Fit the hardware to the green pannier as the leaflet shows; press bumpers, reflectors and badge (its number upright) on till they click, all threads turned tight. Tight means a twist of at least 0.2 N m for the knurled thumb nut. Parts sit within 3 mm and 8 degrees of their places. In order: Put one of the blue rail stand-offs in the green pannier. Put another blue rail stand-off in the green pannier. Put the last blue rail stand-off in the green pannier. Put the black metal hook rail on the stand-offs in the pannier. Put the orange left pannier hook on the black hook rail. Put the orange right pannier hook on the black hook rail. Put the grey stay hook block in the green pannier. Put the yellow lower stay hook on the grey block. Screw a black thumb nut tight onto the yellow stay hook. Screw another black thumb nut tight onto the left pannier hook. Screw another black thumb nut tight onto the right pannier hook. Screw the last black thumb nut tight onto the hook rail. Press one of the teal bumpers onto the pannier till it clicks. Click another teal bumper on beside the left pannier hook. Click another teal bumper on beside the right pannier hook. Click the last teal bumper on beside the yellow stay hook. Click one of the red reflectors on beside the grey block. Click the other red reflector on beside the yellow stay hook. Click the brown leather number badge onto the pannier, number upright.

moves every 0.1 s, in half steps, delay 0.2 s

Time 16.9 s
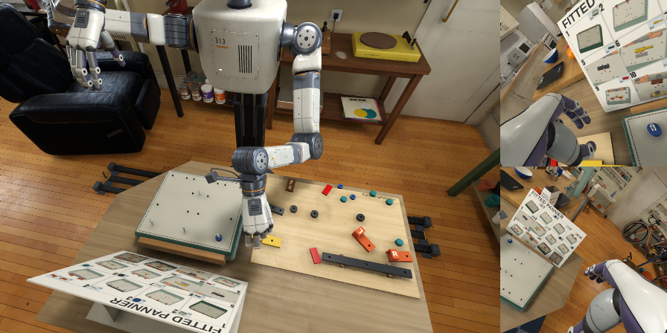C551 R407580393500600500479500402096t515488623i521606624m504606625r487607622l472604602e352571460 L502658317501600494486507599031t515476624i524431626m507430625r490460566l479461559e552652396

L602502552
L604502554502500501500
L602502552
L602502552504500499500
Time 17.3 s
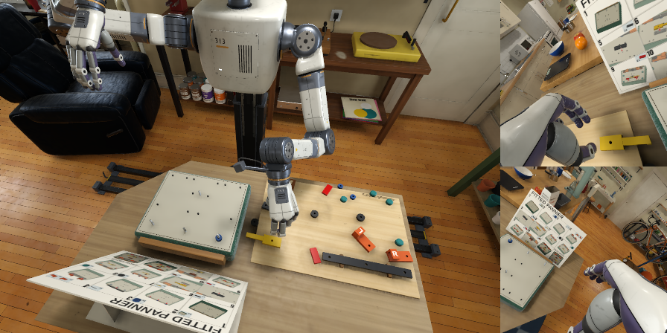C551 R407580393500600500479500402096t515488623i521606624m504606625r487607622l472604602e352571460 L522659327500600494486506599032t515477624i524430626m506429625r490460566l479461559e567655406

L602500552
L602500552e586490568
L602502552502500501500
L604502554
